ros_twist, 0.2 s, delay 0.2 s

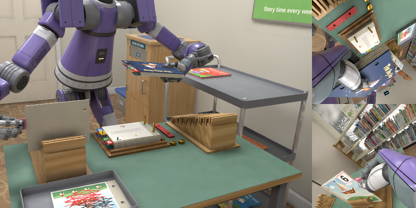R 389 -500 178, 24 95 -18, 97 -26 -5, 0, tips 15 41 124, 21 54 125, 4 54 125, -13 49 122. L 365 93 268, -18 -94 27, 5 27 96, 12, tips 15 -35 124, 21 -62 125, 4 -62 124, -13 -60 122. Base. Camera 1293 -787 538, -70 64 -31, 66 75 4

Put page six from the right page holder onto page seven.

right_twist: {linear: {x: 0.000, y: 0.000, z: 0.009}, angular: {x: 0.00, y: 0.00, z: 0.00}}
right_gripper: {position: 0.000}
right_thumb: {thumb_x: 0.000, thumb_y: 0.000, thumb_z: 0.000}
right_index: {index_x: 0.000, index_y: 0.000, index_z: 0.000}
right_middle: {middle_x: 0.000, middle_y: 0.000, middle_z: 0.000}
right_ring: {ring_x: 0.000, ring_y: 0.000, ring_z: 0.000}
left_twist: {linear: {x: 0.000, y: 0.000, z: 0.000}, angular: {x: 0.00, y: 0.00, z: 0.00}}
left_gripper: {position: 0.000}
left_thumb: {thumb_x: 0.000, thumb_y: 0.000, thumb_z: 0.000}
left_index: {index_x: 0.000, index_y: 0.000, index_z: 0.000}
left_middle: {middle_x: 0.000, middle_y: 0.000, middle_z: 0.000}
left_ring: {ring_x: 0.000, ring_y: 0.000, ring_z: 0.000}
cmd_vel: {linear: {x: 0.000, y: 0.000}, angular: {z: 0.00}}
